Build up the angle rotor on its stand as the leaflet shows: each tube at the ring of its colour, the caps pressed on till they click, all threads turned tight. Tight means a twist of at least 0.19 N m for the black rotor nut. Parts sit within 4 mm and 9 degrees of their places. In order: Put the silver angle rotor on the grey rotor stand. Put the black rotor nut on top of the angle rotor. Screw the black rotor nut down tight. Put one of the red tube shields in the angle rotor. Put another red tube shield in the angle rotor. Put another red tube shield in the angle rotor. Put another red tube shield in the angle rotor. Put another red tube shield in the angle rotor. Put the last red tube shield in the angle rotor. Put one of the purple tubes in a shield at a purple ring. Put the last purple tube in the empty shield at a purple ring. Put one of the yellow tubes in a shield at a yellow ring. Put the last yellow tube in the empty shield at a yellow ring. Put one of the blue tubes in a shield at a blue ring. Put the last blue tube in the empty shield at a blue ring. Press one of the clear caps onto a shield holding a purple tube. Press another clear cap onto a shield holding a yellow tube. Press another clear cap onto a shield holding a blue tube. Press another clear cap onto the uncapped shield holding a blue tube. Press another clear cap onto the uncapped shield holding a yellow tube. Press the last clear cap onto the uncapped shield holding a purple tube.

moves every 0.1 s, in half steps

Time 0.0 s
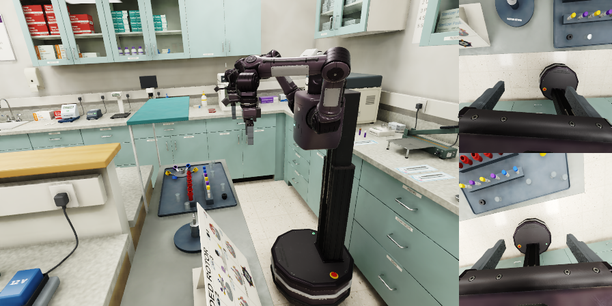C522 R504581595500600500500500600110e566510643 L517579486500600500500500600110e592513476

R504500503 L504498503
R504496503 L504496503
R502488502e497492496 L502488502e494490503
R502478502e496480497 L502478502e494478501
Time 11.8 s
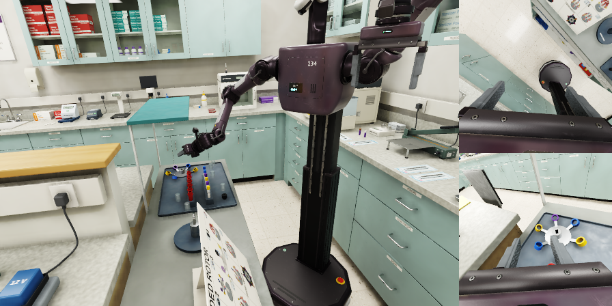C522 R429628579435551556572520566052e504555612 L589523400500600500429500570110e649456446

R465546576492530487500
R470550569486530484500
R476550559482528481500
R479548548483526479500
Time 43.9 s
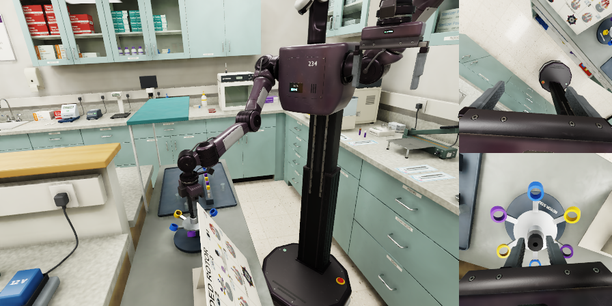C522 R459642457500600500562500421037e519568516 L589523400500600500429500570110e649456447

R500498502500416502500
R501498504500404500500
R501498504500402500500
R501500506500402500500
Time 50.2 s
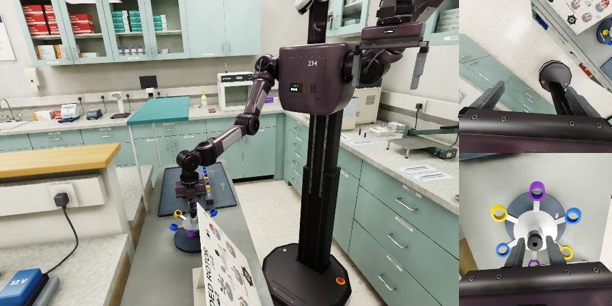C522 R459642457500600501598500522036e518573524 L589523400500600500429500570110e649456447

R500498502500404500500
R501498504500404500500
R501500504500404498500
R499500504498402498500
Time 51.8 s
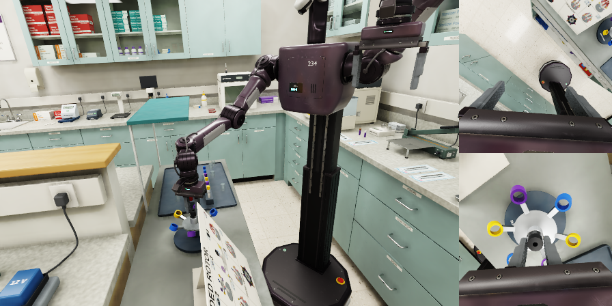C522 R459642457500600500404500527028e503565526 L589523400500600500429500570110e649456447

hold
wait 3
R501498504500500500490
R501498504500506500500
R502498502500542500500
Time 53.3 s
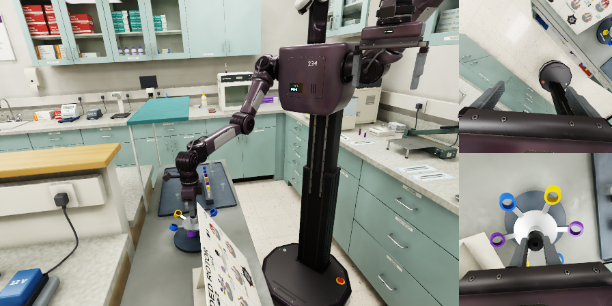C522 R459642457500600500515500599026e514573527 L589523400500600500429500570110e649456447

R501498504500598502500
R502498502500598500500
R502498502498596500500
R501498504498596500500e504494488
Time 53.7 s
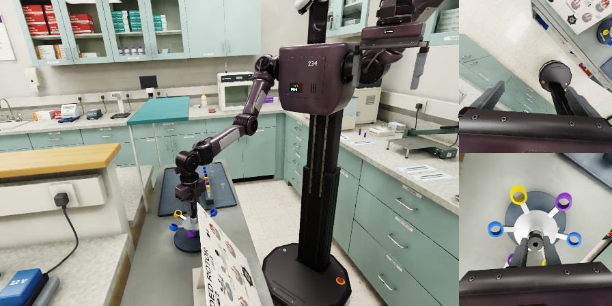C522 R459642457500600500579500562026e517574526 L589523400500600500429500570110e649456447

R501498504500598500500
R501498504500598500500
R501498504498598500500
R502498502498598500500
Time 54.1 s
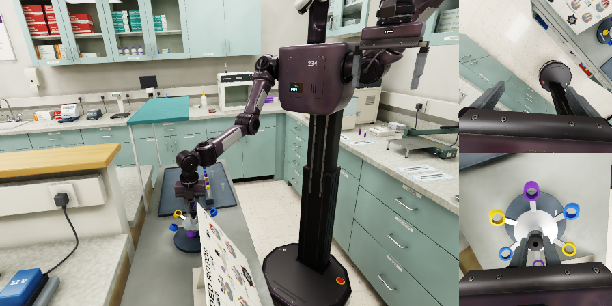C522 R459642457500600500600500491026e519573523 L589523400500600500429500570110e649456447

R501498504500598500500
R501498504500596500500e498478473
R501498504500590500511
R501498504500562500500
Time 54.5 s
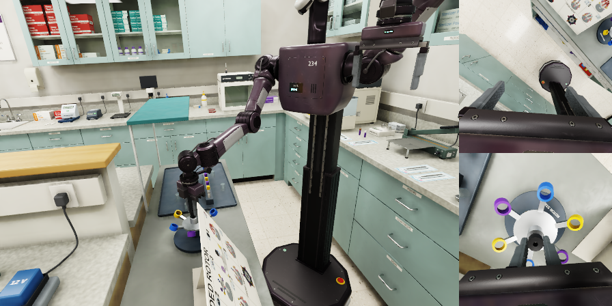C522 R459642457500600500568500426026e519569517 L589523400500600500429500570110e649456447

R501498504500528500500
hold
hold
hold
hold
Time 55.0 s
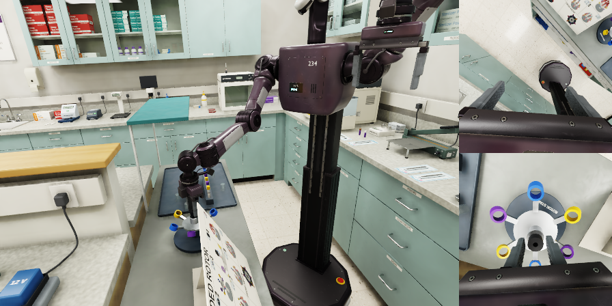C522 R459642457500600500558500419037e519568516 L589523400500600500429500570110e649456447

R502496502500458500500
R500496502500416500500
R499498506500402500500
R501498506500402500500
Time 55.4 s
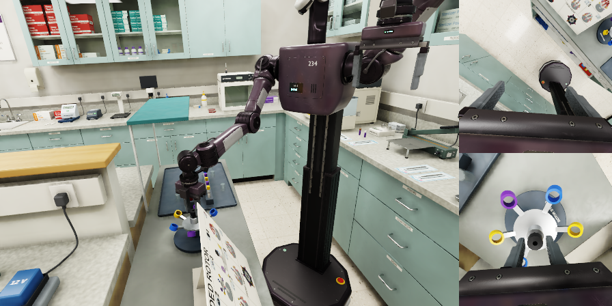C522 R459642456500600500586500449037e519570520 L589523400500600500429500570110e649456447

R501498504500402500500
R501500504498402500500
R499498504498402500500
R501498504500404498500
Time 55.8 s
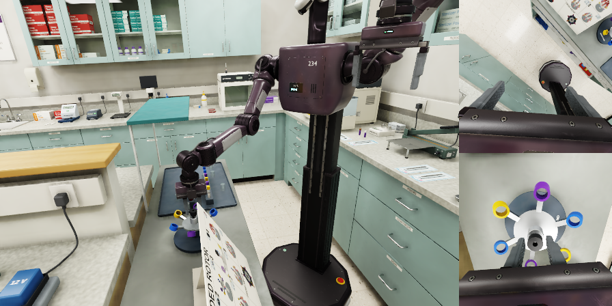C522 R459642457499600500598500522037e518574524 L589523400500600500429500570110e649456447

R502498502500404500500
R499498504500402500500
R499498504500402498500e479490507
R499498504498404498500
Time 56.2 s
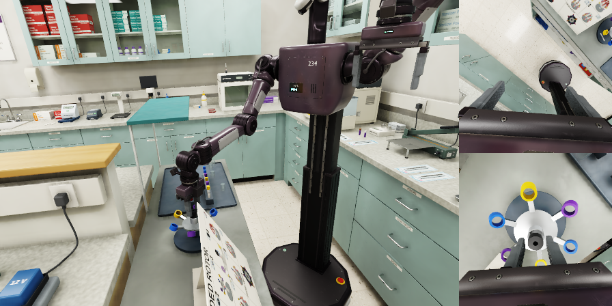C522 R459642456499600501548500588037e515574527 L589523400500600500429500570110e649456447

R501498504498404500500
R502498502500402500500
R500498502500402500500e467474493
R502498502500402498500
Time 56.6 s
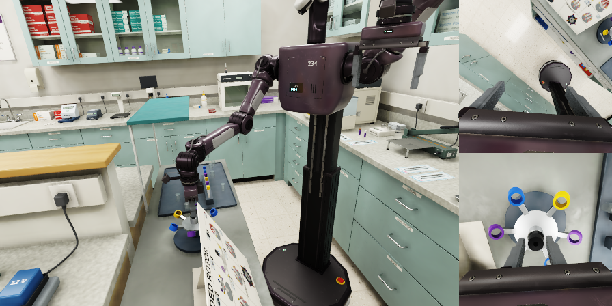C522 R459642456499600500474500597037e511572528 L589523400500600500429500570110e649456447

R501498504500404498500
R501498504500402500500
R501498504500402500500
R501496504500410498482
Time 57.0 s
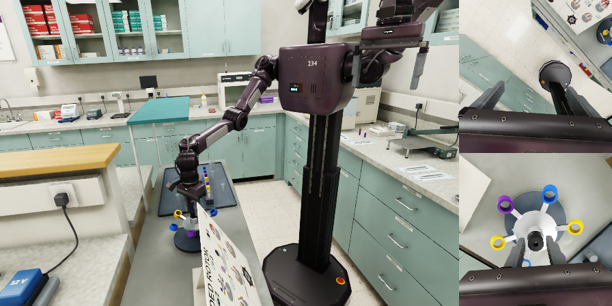C522 R459642456499600500420499560037e505567527 L589523400500600500429500570110e649456447

R501496504500440498500
R501498504500474500500
R501498504500492500500
hold
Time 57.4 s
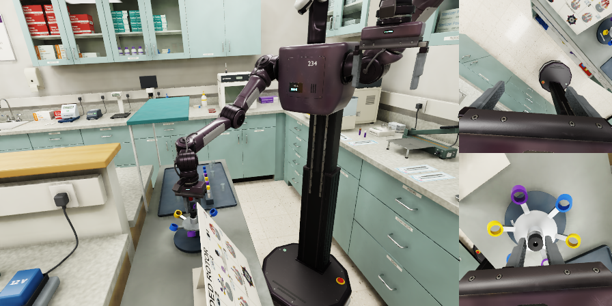C522 R459642457500600500403500526026e503564526 L589523400500600500429500570110e649456447

hold
hold
R501498504498500500493
R501498504498500500504
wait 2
R502498502500542500500
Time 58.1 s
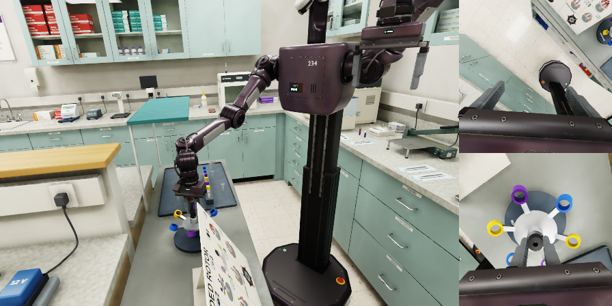C522 R459642457500600500403500526025e503564526 L589523400500600500429500570110e649456447

R502498502500584500500
R502498502498598500500
R501498504500600500500
R502498502500600500500
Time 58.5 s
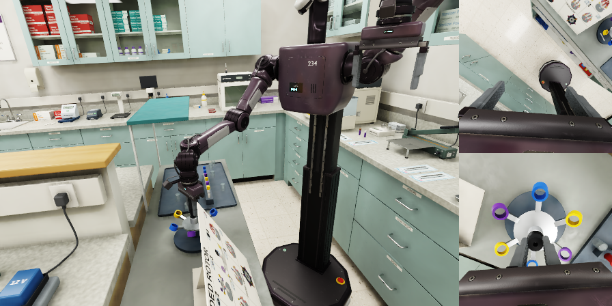C522 R459642457500600500442500582025e508569527 L589523400500600500429500570110e649456447

R502498502500598500500
R502498502500596500500
R502498502500598502500
R502498502500598502500
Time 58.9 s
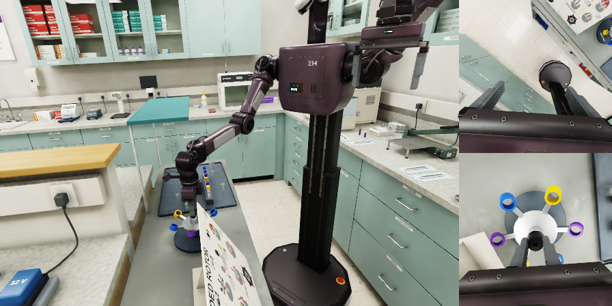C522 R459642457500600500514500599025e513573527 L589523400500600500429500570110e649456447

R502498502500598500500
R502498502500598500500
R502498502500598500500
R502498502498598500500e504496488
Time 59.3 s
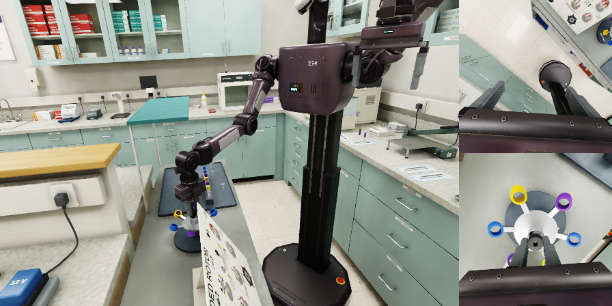C522 R459642457500600500579500561025e517574526 L589523400500600500429500570110e649456447

R502498502500596500500
R502498502500596500500
R502498502500598502500
R502498502500600500500
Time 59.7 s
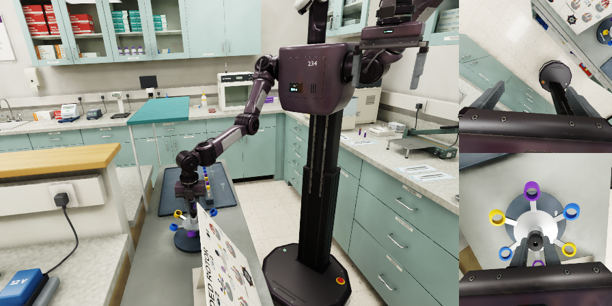C522 R459642457500600500600500501025e518573523 L589523400500600500429500570110e649456447

R502498502500598500500
R502498502500596502500
R502498502500592502512
R502498502500562500500
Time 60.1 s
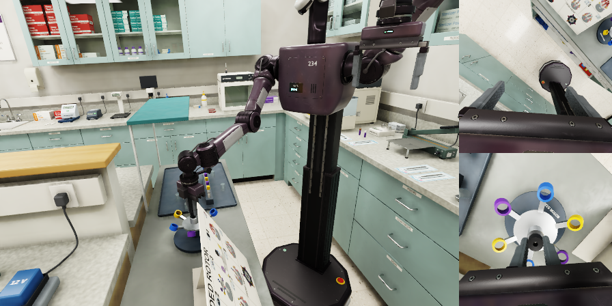C522 R459642457500600500568500426025e519568517 L589523400500600500429500570110e649456447

R502498502500526500500
R501498504500508502500
hold
hold
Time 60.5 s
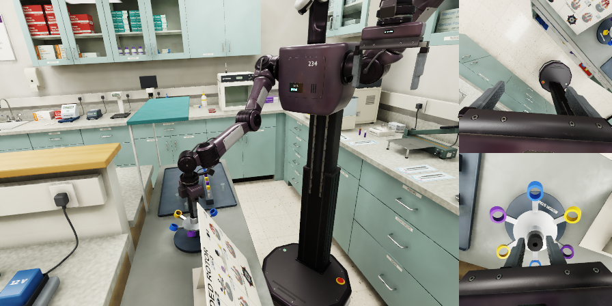C522 R459642457500600500557500418037e519567516 L589523400500600500429500570110e649456447

hold
hold
hold
R500498502500458500500e494508513
R500498502500414500500
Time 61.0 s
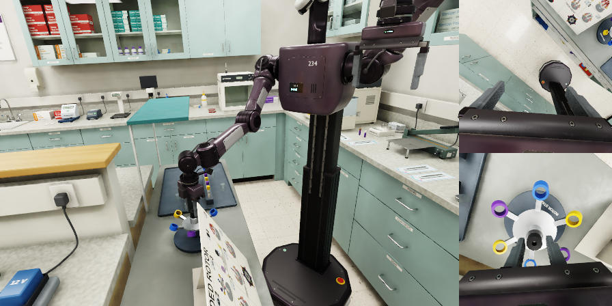C522 R459642456500600501574501433037e519568517 L589523400500600500429500570110e649456447

R501498508500400500500
R501498506498402498500
R499500504500402498500
R500498502500402500500
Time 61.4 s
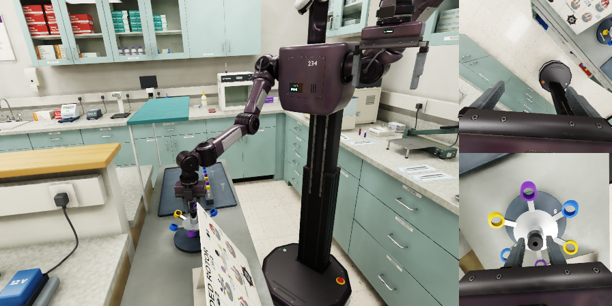C522 R459642456500600501600500503037e518572522 L589523400500600500429500570110e649456447

R501498504498402500500
R501498504498402500500
R499498504500402500500
R501498504500402500500
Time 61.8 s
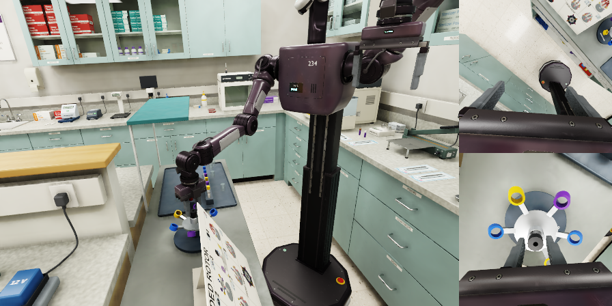C522 R459642456499600501570500571037e517574526 L589523400500600500429500570110e649456447

R501498504500402498500
R499498504500402498500
R500498502498402500500e472484500
R502498502498402500500
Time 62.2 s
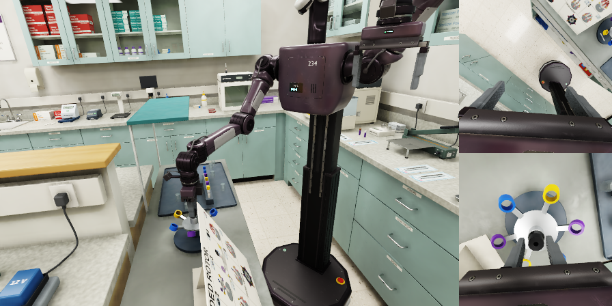C522 R459642456499600500501500600037e513573528 L589523400500600500429500570110e649456447

R501498504500404498500
R501498504500404498500
R499498504500402500500
R501498504500400500500
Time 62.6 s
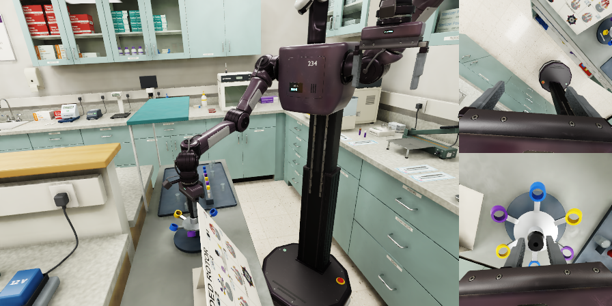C522 R459642456500600500432500573037e507569528 L589523400500600500429500570110e649456447

R501496504500402500500
R501496504500410500482
R501498504500440498500
R501498504500474498500
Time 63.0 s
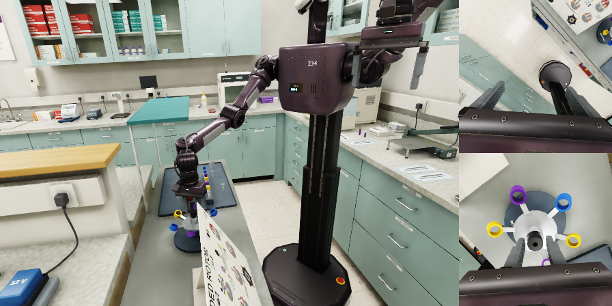C522 R459642457500600500403500526037e503564526 L589523400500600500429500570110e649456447

R502498502500492500500
hold
R501496504
R501496504
hold
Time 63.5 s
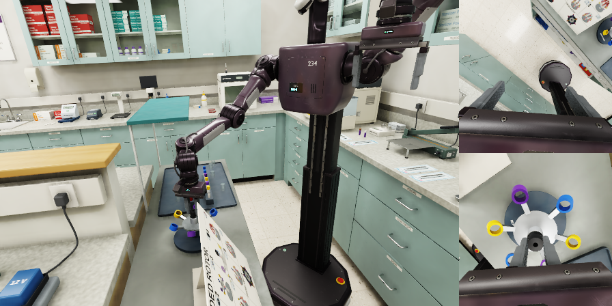C522 R459642456500600500403500524025e502564526 L589523400500600500429500570110e649456447

R501496504498500500493
R501496504500500500504
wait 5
R501494504
hold
hold
hold
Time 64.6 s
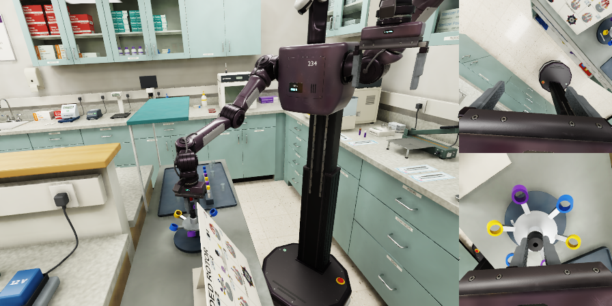C522 R459642456500600500403500524025e502564526 L589523400500600500429500570110e649456447

R501494504498542500500
R501494504498586500500
R501494504500598500500
R501494504500598500500
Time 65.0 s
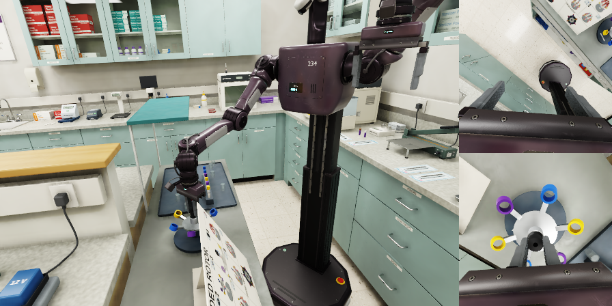C522 R459642456500600500427500569025e506568527 L589523400500600500429500570110e650456447

R503494505500598500500
R503494505500594500500
R503494505500570500500
R503494505500546500500
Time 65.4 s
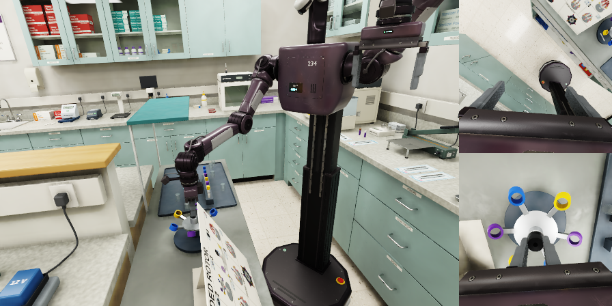C522 R459643457500600500486500599025e512572528 L589523400500600500429500570110e650456447

R503494505500534500500
R503494505500532500500
R503494505500530500500
R503494505500536500500
